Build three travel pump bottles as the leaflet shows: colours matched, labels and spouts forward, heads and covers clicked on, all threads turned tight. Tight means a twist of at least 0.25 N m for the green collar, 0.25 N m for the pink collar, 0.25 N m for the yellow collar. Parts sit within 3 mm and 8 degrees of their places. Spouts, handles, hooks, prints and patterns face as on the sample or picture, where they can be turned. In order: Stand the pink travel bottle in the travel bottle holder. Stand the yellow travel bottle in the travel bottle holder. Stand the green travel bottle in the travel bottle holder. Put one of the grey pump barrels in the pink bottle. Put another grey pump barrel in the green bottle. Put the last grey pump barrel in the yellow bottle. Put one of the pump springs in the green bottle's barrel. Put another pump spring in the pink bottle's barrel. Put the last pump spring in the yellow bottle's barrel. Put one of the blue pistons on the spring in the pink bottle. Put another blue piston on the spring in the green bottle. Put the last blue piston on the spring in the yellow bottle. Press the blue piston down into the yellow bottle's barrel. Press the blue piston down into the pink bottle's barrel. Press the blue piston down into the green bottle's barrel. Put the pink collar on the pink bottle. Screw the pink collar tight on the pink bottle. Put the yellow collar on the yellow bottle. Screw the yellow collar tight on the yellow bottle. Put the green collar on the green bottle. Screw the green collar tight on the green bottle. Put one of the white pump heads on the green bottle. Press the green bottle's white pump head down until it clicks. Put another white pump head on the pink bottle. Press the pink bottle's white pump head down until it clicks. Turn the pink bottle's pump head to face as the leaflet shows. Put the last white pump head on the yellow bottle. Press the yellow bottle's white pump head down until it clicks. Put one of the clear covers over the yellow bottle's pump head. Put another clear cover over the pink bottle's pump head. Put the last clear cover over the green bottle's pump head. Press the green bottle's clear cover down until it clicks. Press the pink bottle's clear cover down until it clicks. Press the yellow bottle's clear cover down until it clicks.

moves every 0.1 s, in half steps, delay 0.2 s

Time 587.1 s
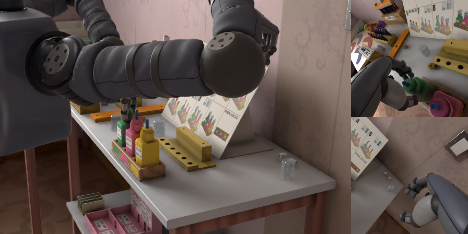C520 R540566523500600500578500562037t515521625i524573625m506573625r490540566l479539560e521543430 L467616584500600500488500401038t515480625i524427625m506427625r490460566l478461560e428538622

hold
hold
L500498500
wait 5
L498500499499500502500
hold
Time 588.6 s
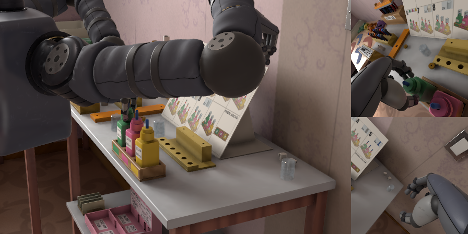C520 R540566523500600500578500562037t515521625i524573625m506573625r490540566l479539560e520543430 L467616584499600500488500401038t515480625i524427625m506427625r490460566l478461560e428538622

hold
hold
L500500500500500498500
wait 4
L500500500502500500500
hold
hold
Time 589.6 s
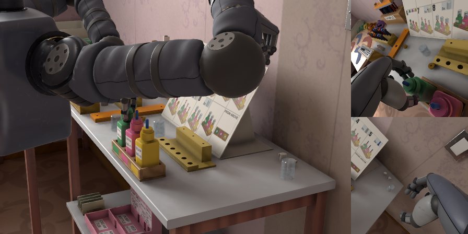C520 R540566523500600500578500562037t515521625i524573625m506573625r490540566l479539560e521543430 L467616584500600500488500401038t515480625i524427625m506427625r490460566l478461560e427538622

L498500500
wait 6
L500500502
L502500501
L502500500500500502500
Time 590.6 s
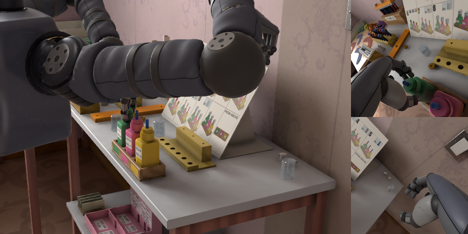C520 R540566523500600500578500562037t515521625i524573625m506573625r490540566l479539560e521543430 L467616584500600500488500401038t515480625i524427625m506427625r490460566l478461560e428538622

hold
hold
hold
hold
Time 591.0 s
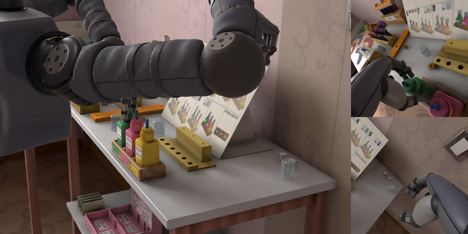C520 R540566523500600500578500562037t515521625i524573625m506573625r490540566l479539560e521543430 L467616584499600500488500401038t515480625i524427625m506427625r490460566l478461560e428538622

hold
L498500500
L498500500500500498500
L498498500
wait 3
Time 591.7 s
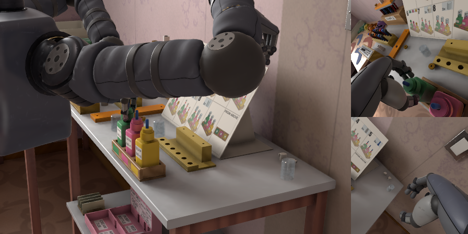C520 R540566523500600500578500562037t515521625i524573625m506573625r490540566l479539560e521543430 L467616584500600500488500401038t515480625i524427625m506427625r490460566l478461560e428538622

hold
hold
hold
L500502498498498500500
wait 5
L500498502500502500500
L502498501502502501500
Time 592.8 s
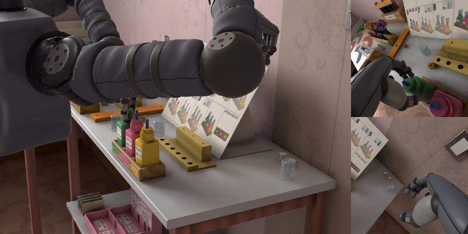C520 R540566523500600500578500562037t515521625i524573625m506573625r490540566l479539560e521543430 L467616584500600499489499401038t515480625i524427625m506427625r490460566l478461560e428538622

hold
L500500500
hold
hold
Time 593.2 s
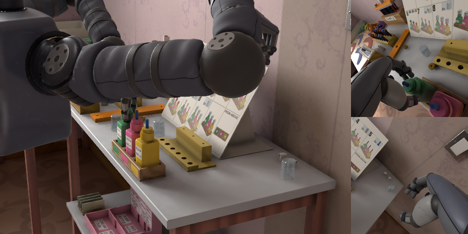C520 R540566523500600500578500562037t515521625i524573625m506573625r490540566l479539560e521543430 L467616584499600500488500401038t515480625i524427625m506427625r490460566l478461560e428538622

hold
hold
L498500500500500498500
hold
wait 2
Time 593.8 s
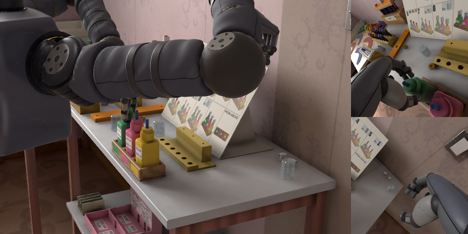C520 R540566523500600500578500562037t515521625i524573625m506573625r490540566l479539560e521543430 L467616584500600500488500401038t515480625i524427625m506427625r490460566l478461560e427538622

hold
hold
L500500498498500500500
hold
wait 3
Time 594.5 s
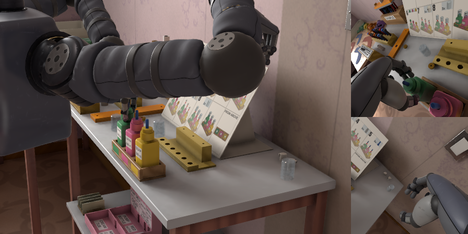C520 R540566523500600500578500562037t515521625i524573625m506573625r490540566l479539560e520543430 L467616584500600499488499401038t515480625i524427625m506427625r490460566l478461560e427538622

hold
hold
hold
L500502500502500500500
hold
L500500500
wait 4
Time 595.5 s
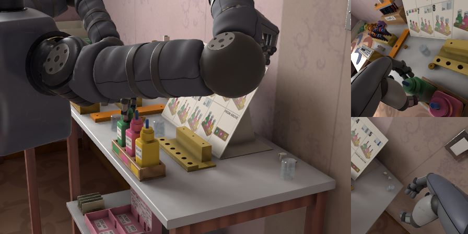C520 R540566523500600500578500562037t515521625i524573625m506573625r490540566l479539560e521543430 L467616584500600500488500401038t515480625i524427625m506427625r490460566l478461560e428538622

hold
L499498502498500500500
hold
hold
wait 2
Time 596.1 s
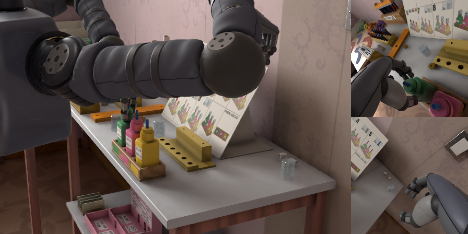C520 R540566523500600500578500562037t515521625i524573625m506573625r490540566l479539560e521543430 L467616584500600499488499401038t515480625i524427625m506427625r490460566l478461560e427538623

hold
hold
L500500498
L501500498502500500500
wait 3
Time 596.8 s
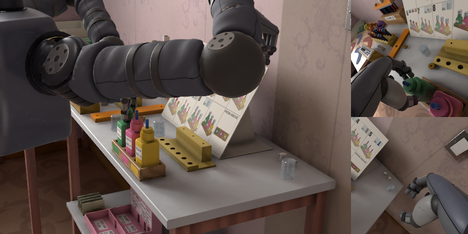C520 R540566523500600500578500562037t515521625i524573625m506573625r490540566l479539560e521543430 L467616584500600500488500401038t515480625i524427625m506427625r490460566l478461560e428538622

hold
hold
hold
hold
L498500500
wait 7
L500502500
hold
L500500500
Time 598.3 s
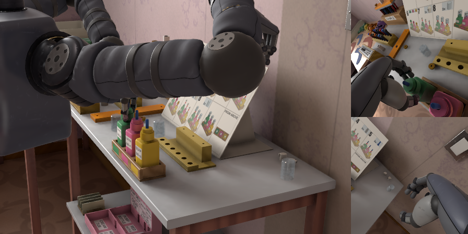C520 R540566523500600500578500562037t515521625i524573625m506573625r490540566l479539560e520543430 L467616584500600500488500401038t515480625i524427625m506427625r490460566l478461560e428538622

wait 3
L500500500499500502500
hold
L500498500
hold
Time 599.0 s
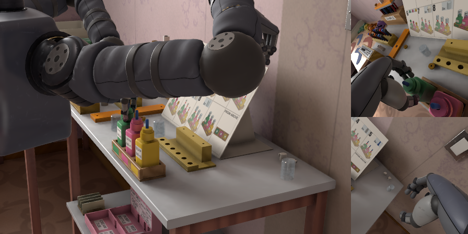C520 R540566523500600500578500562037t515521625i524573625m506573625r490540566l479539560e521543430 L467616584500600500488500401038t515480625i524427625m506427625r490460566l478461560e428538622

hold
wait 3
L498500500501500498500
hold
hold
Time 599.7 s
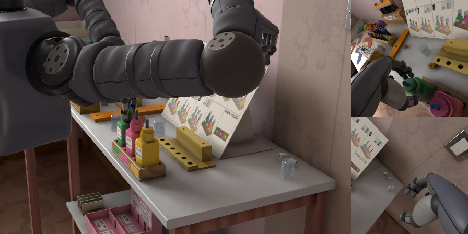C520 R540566523500600500578500562037t515521625i524573625m506573625r490540566l479539560e520543430 L467616584499600500488499401038t515480625i524427625m506427625r490460566l478461560e427538622

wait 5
L502502500
hold
L500500500
hold
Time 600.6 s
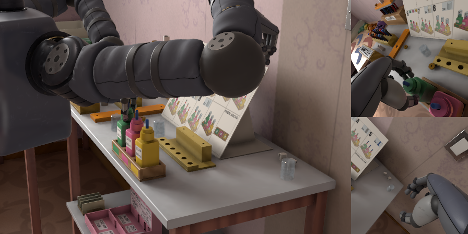C520 R540566523500600500578500562037t515521625i524573625m506573625r490540566l479539560e521543430 L467616584500600500488500401038t515480625i524427625m506427625r490460566l478461560e428538622

hold
hold
hold
hold
hold
L498500500
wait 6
L500498498
hold
hold
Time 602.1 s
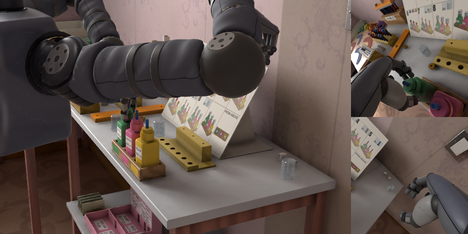C520 R540566523500600500578500562037t515521625i524573625m506573625r490540566l479539560e521543430 L467616584500600500488500401038t515480625i524427625m506427625r490460566l478461560e428538622

hold
hold
hold
L500502502498500500500
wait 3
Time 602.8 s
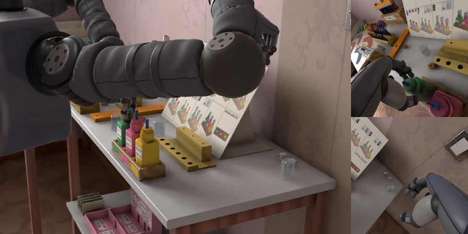C520 R540566523500600500578500562037t515521625i524573625m506573625r490540566l479539560e521543430 L467616584500600499489499401038t515480625i524427625m506427625r490460566l478461560e427538622

hold
hold
hold
L500498500502500500500
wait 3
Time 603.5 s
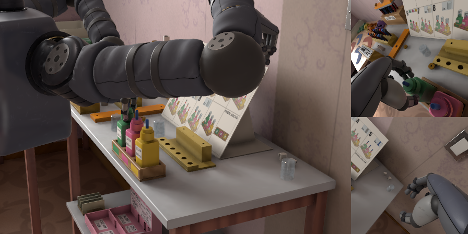C520 R540566523500600500578500562037t515521625i524573625m506573625r490540566l479539560e520543430 L467616584500600500488500401038t515480625i524427625m506427625r490460566l478461560e427538622

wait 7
L498502499
hold
hold
hold
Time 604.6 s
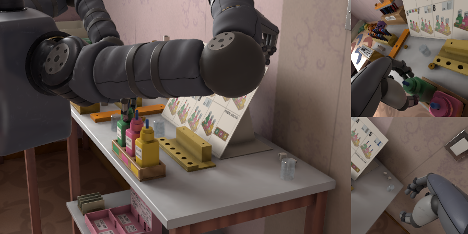C520 R540566523500600500578500562037t515521625i524573625m506573625r490540566l479539560e521543430 L467616584500600500488500401038t515480625i524427625m506427625r490460566l478461560e428538622

hold
hold
L500500502
L502498501
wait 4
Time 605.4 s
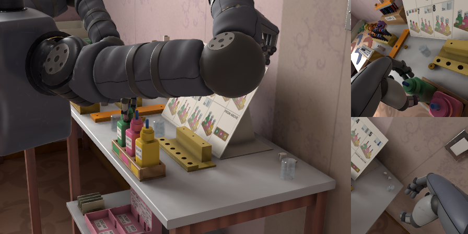C520 R540566523500600500578500562037t515521625i524573625m506573625r490540566l479539560e520543430 L467616584500600500489500401038t515480625i524427625m506427625r490460566l478461560e428538622

hold
L498500500
L498500500498500500500
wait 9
L500500498502500500500e505492495
hold
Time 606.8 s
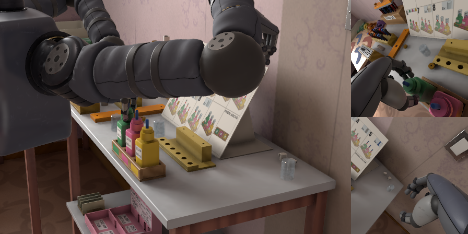C520 R540566523500600500578500562037t515521625i524573625m506573625r490540566l479539560e521543430 L467616584500600499489499401038t515480625i524427625m506427625r490460566l478461560e427538623

hold
hold
hold
hold
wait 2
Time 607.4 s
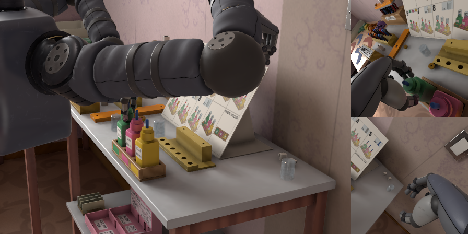C520 R540566523500600500578500562037t515521625i524573625m506573625r490540566l479539560e520543430 L467616584500600500488500401038t515480625i524427625m506427625r490460566l478461560e428537622

L500500502
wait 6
L498500500
hold
hold
hold
hold
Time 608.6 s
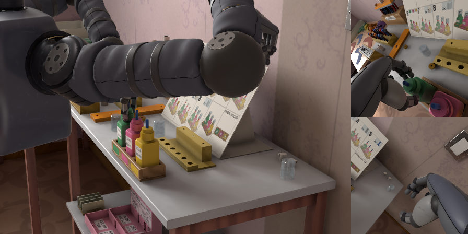C520 R540566523500600500578500562037t515521625i524573625m506573625r490540566l479539560e520543430 L467616584500600500489500401038t515480625i524427625m506427625r490460566l478461560e428537622

hold
L500500498
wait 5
L502498500
L502498501498500500500
hold
hold
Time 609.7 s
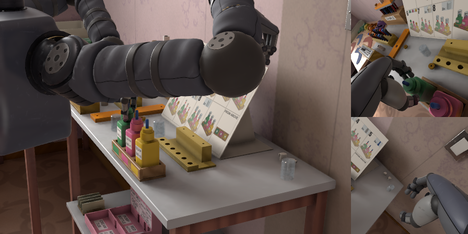C520 R540566523500600500578500562037t515521625i524573625m506573625r490540566l479539560e520543430 L467616584500600500488500401038t515480625i524427625m506427625r490460566l478461560e428537622

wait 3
L498500499
L498502499502500500500
hold
hold
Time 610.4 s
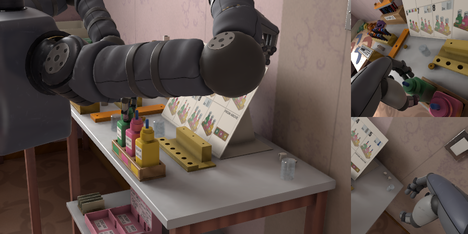C520 R540566523500600500578500562037t515521625i524573625m506573625r490540566l479539560e520543430 L467616584500600499489499401038t515480625i524427625m506427625r490460566l478461560e427537622

hold
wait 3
L500498502
hold
hold
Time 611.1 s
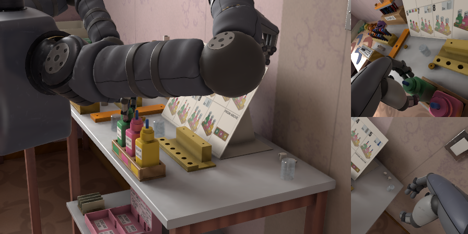C520 R540566523500600500578500562037t515521625i524573625m506573625r490540566l479539560e520543430 L467616584500600500489500401038t515480625i524427625m506427625r490460566l478461560e428538622

hold
hold
hold
hold
L500500498
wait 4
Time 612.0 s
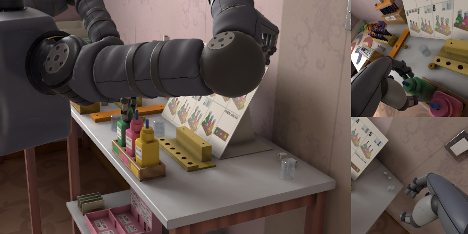C520 R540566523500600500578500562037t515521625i524573625m506573625r490540566l479539560e520543430 L467616584500600500489500401038t515480625i524427625m506427625r490460566l478461560e428537622

hold
L498500500
hold
hold
L500500502
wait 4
L500500498498500500500
hold
hold
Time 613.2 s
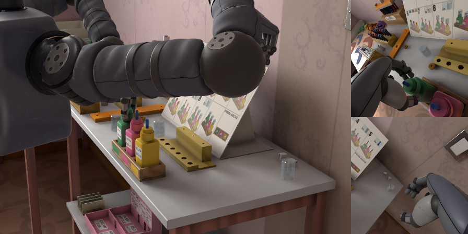C520 R540566523500600500578500562037t515521625i524573625m506573625r490540566l479539560e520543430 L467616584500600500489500401038t515480625i524427625m506427625r490460566l478461560e428537622

hold
hold
hold
hold
L500500502502500500500
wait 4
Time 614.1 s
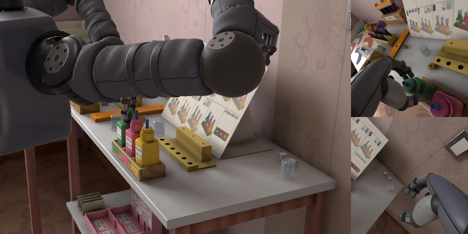C520 R540566523500600500578500562037t515521625i524573625m506573625r490540566l479539560e520543430 L467616584500600500489500401038t515480625i524427625m506427625r490460566l478461560e428538622

hold
hold
L500498498
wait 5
L498502500
hold
hold
hold
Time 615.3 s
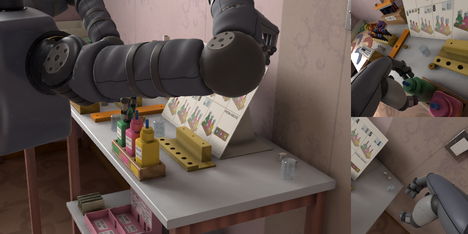C520 R540566523500600500578500562037t515521625i524573625m506573625r490540566l479539560e520543430 L467616584500600500489500401038t515480625i524427625m506427625r490460566l478461560e428537622

hold
hold
hold
L500498502
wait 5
L500500500498500500500
L500502498
hold
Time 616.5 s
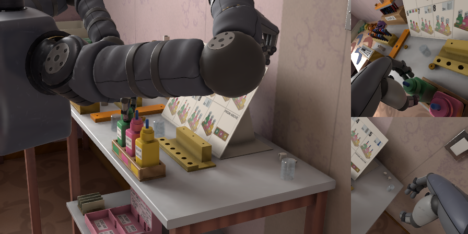C520 R540566523500600500578500562037t515521625i524573625m506573625r490540566l479539560e520543430 L467616584500600500489500401038t515480625i524427625m506427625r490460566l478461560e428537622

hold
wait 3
L500498500
L500498500501500498500
hold
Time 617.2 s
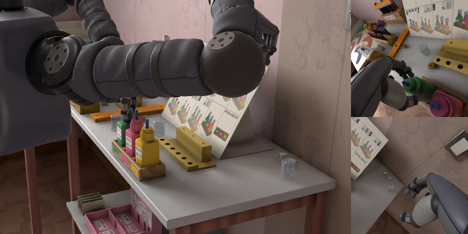C520 R540566523500600500578500562037t515521625i524573625m506573625r490540566l479539560e520543430 L467616584500600499489499401038t515480625i524427625m506427625r490460566l478461560e428538622

hold
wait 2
L500500500500500502500
hold
hold
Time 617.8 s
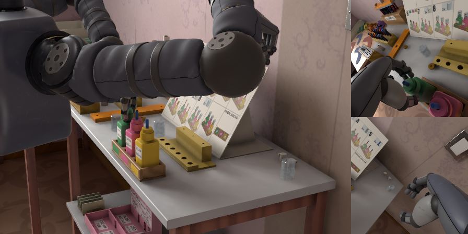C520 R540566523500600500578500562037t515521625i524573625m506573625r490540566l479539560e520543430 L467616584501600500489500401038t515480625i524427625m506427625r490460566l478461560e428538622

hold
hold
L499500502
hold
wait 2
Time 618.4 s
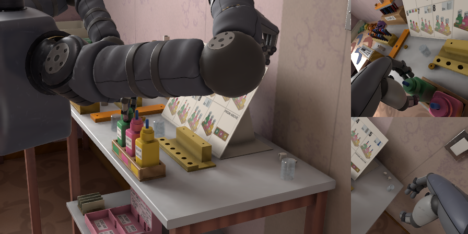C520 R540566523500600500578500562037t515521625i524573625m506573625r490540566l479539560e520543430 L467616584500600500489500401038t515480625i524427625m506427625r490460566l478461560e428538622

hold
hold
hold
L500500498
hold
hold
L500500500
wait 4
L500500500499500502500
hold
L500500502500500500500
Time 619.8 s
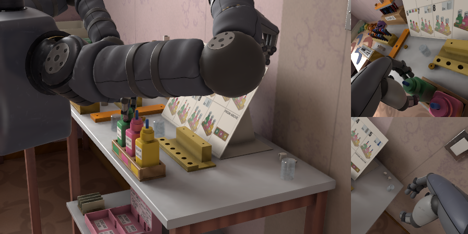C520 R540566523500600500578500562037t515521625i524573625m506573625r490540566l479539560e520543430 L467616584500600500489500401038t515480625i524427625m506427625r490460566l478461560e428538622

hold
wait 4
L500500498
L498500499500500498500
hold
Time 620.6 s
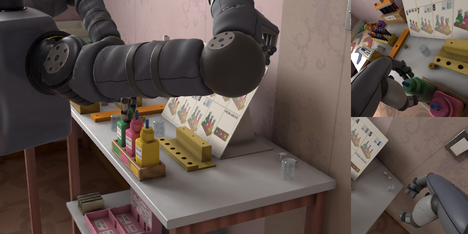C520 R540566523500600500578500562037t515521625i524573625m506573625r490540566l479539560e520543430 L467616584499600500489500401038t515480625i524427625m506427625r490460566l478461560e428538622

hold
hold
hold
hold
L500498500
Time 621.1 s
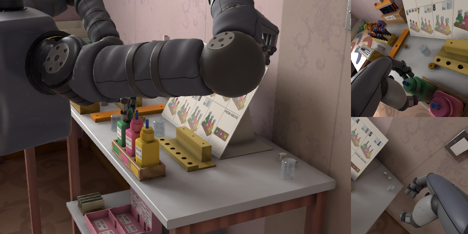C520 R540566523500600500578500562037t515521625i524573625m506573625r490540566l479539560e520543430 L467616584500600500489500401038t515480625i524427625m506427625r490460566l478461560e427538622

hold
L500498500502500500500
L500500500
hold
hold
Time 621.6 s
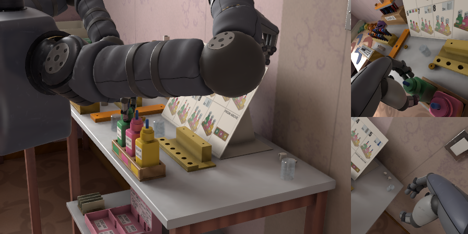C520 R540566523500600500578500562037t515521625i524573625m506573625r490540566l479539560e520543430 L467616584500600500489500401038t515480625i524427625m506427625r490460566l478461560e428538622

L500500500
hold
hold
L500502500498500500500
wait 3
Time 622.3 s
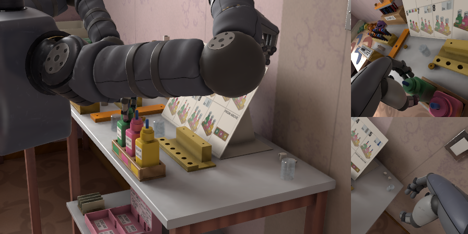C520 R540566523500600500578500562037t515521625i524573625m506573625r490540566l479539560e520543430 L467616584500600500489500401038t515480625i524427625m506427625r490460566l478461560e428538622

hold
hold
L500498502
hold
L498498500
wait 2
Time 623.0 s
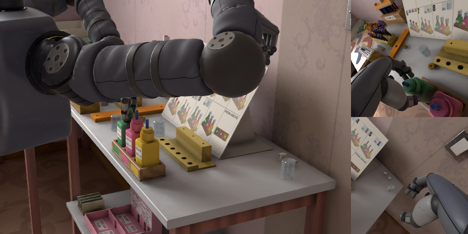C520 R540566523500600500578500562037t515521625i524573625m506573625r490540566l479539560e520543430 L467616584500600500489500401038t515480625i524427625m506427625r490460566l478461560e427538622

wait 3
L500500500502500501500
hold
hold
L500502500
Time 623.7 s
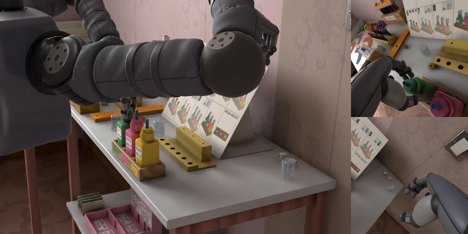C520 R540566523500600500578500562037t515521625i524573625m506573625r490540566l479539560e520543430 L467616584500600500489500401038t515480625i524427625m506427625r490460566l478461560e428538622

hold
hold
L500500498498500499500
hold
